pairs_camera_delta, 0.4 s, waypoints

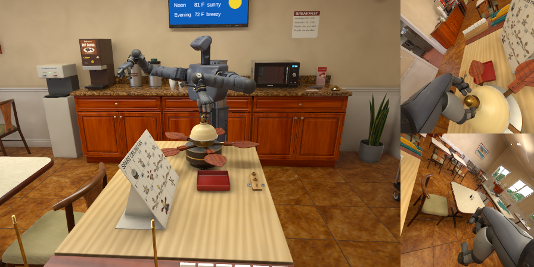R -544 -384 1992, -10 98 19, -63 8 -77, 29, tips 16 16 107, 16 77 108, 6 44 74, -10 40 66, -22 39 59. L 17 -95 1534, 1 95 31, -42 -28 86, 35, tips 15 -22 124, 24 -72 125, 6 -72 125, -10 -40 66, -21 -39 59. Base. Camera 1437, -1 -95 -32

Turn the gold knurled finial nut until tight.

R: position x=+1 y=+0 z=+0 grip=+1 thumb thumb_x=+0 thumb_y=+0 thumb_z=+0 index index_x=+0 index_y=+0 index_z=+0 middle middle_x=+0 middle_y=+0 middle_z=-1 ring ring_x=+0 ring_y=+0 ring_z=+0 little little_x=+0 little_y=+0 little_z=+0 | L: position x=+0 y=+1 z=+0 rotation rx=+0.2 ry=-0.2 rz=-0.3 grip=-8 thumb thumb_x=+0 thumb_y=-5 thumb_z=+0 index index_x=+0 index_y=+5 index_z=+0 middle middle_x=+0 middle_y=+5 middle_z=+0 ring ring_x=+0 ring_y=+0 ring_z=+0 little little_x=+0 little_y=+0 little_z=+0 | base forward=+0 left=+0 turn_left=+0.0
